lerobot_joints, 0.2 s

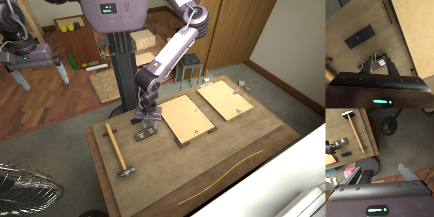R joints 144 55 -137 117 -77 25 143, 425 -288 346, 0 0 -100, 0 -100 0, 110. L joints 77 11 -110 72 -65 -5 -51, 489 39 53, 0 0 -100, 37 93 0, 40. Torso joints 812. Base. Camera 945 -49 716, -62 21 -76, 29 96 2
{"right_j1.pos": 144.0, "right_j2.pos": 54.6, "right_j3.pos": -137.2, "right_j4.pos": 117.0, "right_j5.pos": -77.2, "right_j6.pos": 25.0, "right_j7.pos": 142.9, "right_grip.pos": 100, "left_j1.pos": 77.2, "left_j2.pos": 11.3, "left_j3.pos": -109.7, "left_j4.pos": 71.5, "left_j5.pos": -65.2, "left_j6.pos": -5.3, "left_j7.pos": -50.5, "left_grip.pos": 36, "t1.pos": 811.9, "forward.pos": 0.0, "left.pos": 0.0, "turn_left.pos": 0.0}

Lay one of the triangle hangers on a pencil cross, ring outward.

{"right_j1.pos": 144.0, "right_j2.pos": 54.6, "right_j3.pos": -137.2, "right_j4.pos": 117.0, "right_j5.pos": -77.2, "right_j6.pos": 25.0, "right_j7.pos": 142.9, "right_grip.pos": 100, "left_j1.pos": 76.4, "left_j2.pos": 10.9, "left_j3.pos": -110.1, "left_j4.pos": 70.4, "left_j5.pos": -64.4, "left_j6.pos": -5.4, "left_j7.pos": -51.1, "left_grip.pos": 36, "t1.pos": 811.9, "forward.pos": 0.0, "left.pos": -0.1, "turn_left.pos": 0.0}
